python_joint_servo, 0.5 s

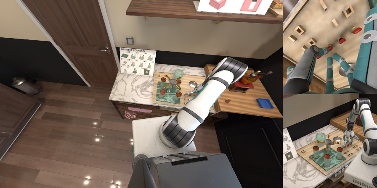R joints 51 60 82 0 39 -34, 440 -473 926, 0 1 -100, 95 -30 0, 18, tips 0 -17 146, 113 -37 129, 10 14 146, -10 14 147, -113 -37 129. Torso joints 862. Base. Camera 9 175 1792, 50 -6 -86, -13 -99 0
arm.servo_j([0.896, 1.047, 1.424, 0.005, 0.676, -0.598])
arm.gripper.move(0.018)
arm.move_thumb(0.000, -0.017, 0.146)
arm.move_index(0.113, -0.037, 0.129)
arm.move_middle(0.010, 0.014, 0.146)
arm.move_ring(-0.010, 0.014, 0.147)
arm.move_little(-0.113, -0.037, 0.129)
torso.move(0.862)
base.move(0.000, 0.000, 0.000)

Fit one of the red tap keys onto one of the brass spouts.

arm.servo_j([0.893, 1.064, 1.421, -0.006, 0.656, -0.596])
arm.move_index(0.112, -0.036, 0.129)
arm.move_middle(0.011, 0.014, 0.147)
